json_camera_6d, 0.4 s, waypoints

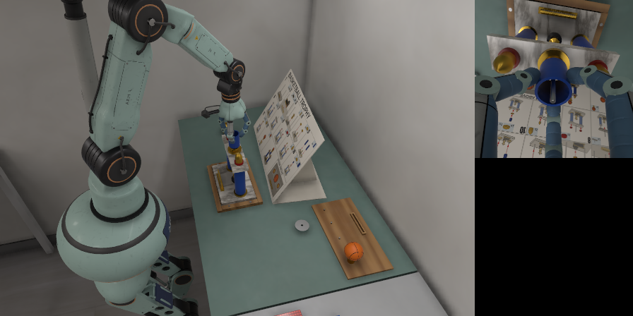R -13 -78 1245, 5 75 66, 16 -66 73, 34, tips 0 -25 146, 21 12 146, -22 12 146. Base. Camera 1010, -4 -75 -66
{"arm": {"position": [-0.013, -0.078, 1.245], "rotation": [-0.986, -0.071, 0.150, 0.159, -0.660, 0.735], "gripper": 0.034, "thumb": [0.000, -0.025, 0.146], "index": [0.021, 0.012, 0.146], "middle": [-0.022, 0.012, 0.146]}, "base": [0.000, 0.000, 0.000]}

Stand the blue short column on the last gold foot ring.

{"arm": {"position": [-0.013, -0.074, 1.249], "rotation": [-0.986, -0.070, 0.151, 0.159, -0.661, 0.733], "gripper": 0.019, "thumb": [0.000, -0.016, 0.143], "index": [0.008, 0.005, 0.140], "middle": [-0.009, 0.005, 0.140]}, "base": [0.000, 0.000, 0.000]}
